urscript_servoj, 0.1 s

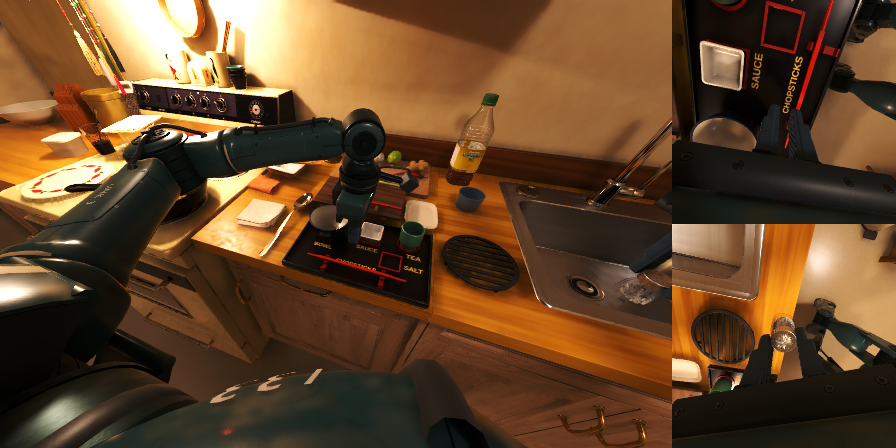R joints 139 60 -126 110 -67 90 108, 403 -299 187, 1 0 -100, -91 -42 -1, 28. L joints 88 33 -82 103 90 -97 -19, 440 107 90, 0 0 -100, -100 -1 0, 13. Torso joints 406. Base. Head 20 42. Camera 107 28 425, 70 25 -67, 34 -94 0
servoj([2.4242, 1.0531, -2.1956, 1.9268, -1.1624, 1.5686, 1.8844]) # right
rq_move(190) # right
servoj([1.5387, 0.5755, -1.4298, 1.8031, 1.5717, -1.6949, -0.3394]) # left
rq_move(226) # left
set_torso([0.406])
set_base([0.000, 0.000, 0.0000])
set_head([0.3504, 0.7345])

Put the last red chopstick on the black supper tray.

rq_move(211) # right
servoj([1.5449, 0.5397, -1.4254, 1.6201, 1.5527, -1.6998, -0.4878]) # left
rq_move(219) # left
set_base([0.000, 0.000, 0.0001])
